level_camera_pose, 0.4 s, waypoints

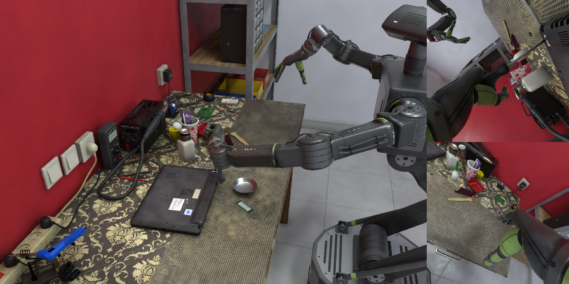R 312 661 1586, 0 100 0, -96 0 29, 96, tips 15 -12 123, 21 106 124, 4 106 125, -13 107 122, -28 104 102. L -66 727 1256, -74 9 66, -67 -4 -74, 0, tips 34 -48 116, 21 -41 65, 5 -40 64, -10 -37 60, -23 -37 55. Camera 880, -1 52 86, 100 2 0
R578665646500600500404500529096t500500500i500500500m500500500r500500500l500500500 L483682564426509566433496426000t500500500i500500500m500500500r500500500l500500500

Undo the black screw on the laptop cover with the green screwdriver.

L480683557405508530469495405000t500490495i500498496m500498498r499498495l501498496
